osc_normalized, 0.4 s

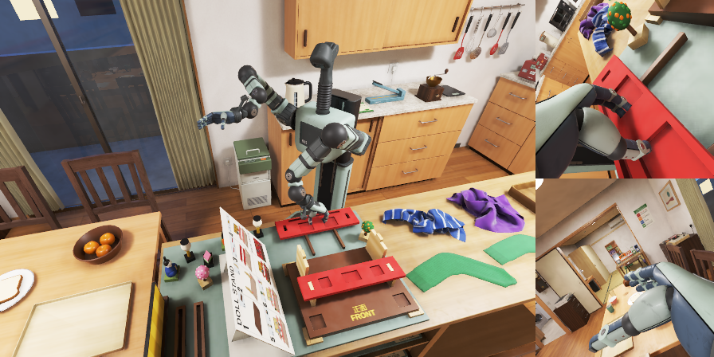R 586 -137 458, 87 49 -8, 49 -87 8, 81, tips 13 -10 103, 18 89 104, 3 90 105, -11 90 102. L 367 254 48, 0 1 -100, 86 -50 -1, 46, tips 13 -8 105, 20 -66 105, 6 -66 105, -9 -35 47. Base. Camera 1069 724 942, -52 -59 -62, -73 68 -3

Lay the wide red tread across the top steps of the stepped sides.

[0.000, 0.000, 0.000, 0.000, 0.000, 0.000, -1.00, 0.000, 0.000, 0.000, 0.000, 0.000, 0.000, 0.000, 0.000, 0.000, 0.000, 0.000, 0.000, 0.006, -0.002, 0.139, 0.000, 0.000, 0.000, 0.23, 0.000, 0.000, 0.000, 0.000, 0.000, 0.000, 0.000, 0.000, 0.000, 0.000, 0.000, 0.000, 0.000, 0.000, 0.000]
